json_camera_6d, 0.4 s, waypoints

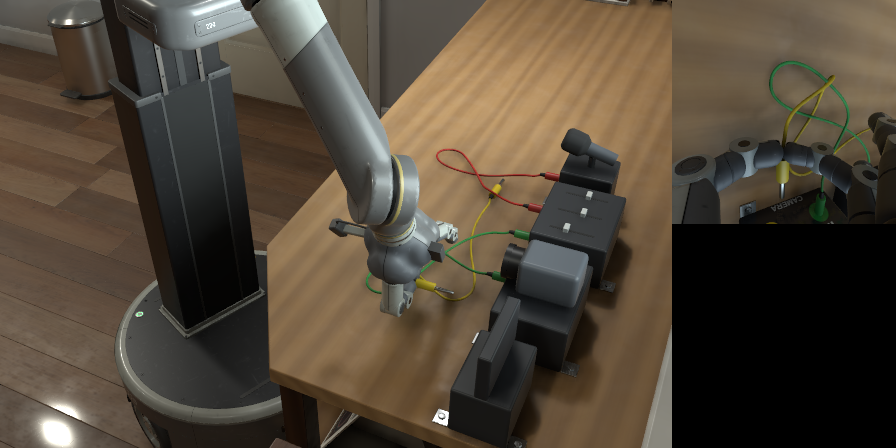R 116 88 1198, 22 47 85, 39 -84 37, 0, tips 0 -13 158, 30 97 176, 0 9 159, -30 94 176. Base. Camera 856, -4 -79 -61
{"arm": {"position": [0.116, 0.088, 1.198], "rotation": [-0.896, -0.251, 0.365, 0.388, -0.844, 0.370], "gripper": 0.000, "thumb": [0.000, -0.013, 0.158], "index": [0.030, 0.097, 0.176], "middle": [0.000, 0.009, 0.159], "ring": [-0.030, 0.094, 0.176]}, "base": [0.000, 0.000, 0.000]}

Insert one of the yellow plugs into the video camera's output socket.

{"arm": {"position": [0.123, 0.101, 1.198], "rotation": [-0.888, -0.256, 0.382, 0.400, -0.840, 0.368], "gripper": 0.000, "thumb": [0.000, -0.007, 0.154], "index": [0.030, 0.098, 0.175], "middle": [0.000, -0.001, 0.154], "ring": [-0.030, 0.094, 0.176]}, "base": [0.000, 0.000, 0.000]}
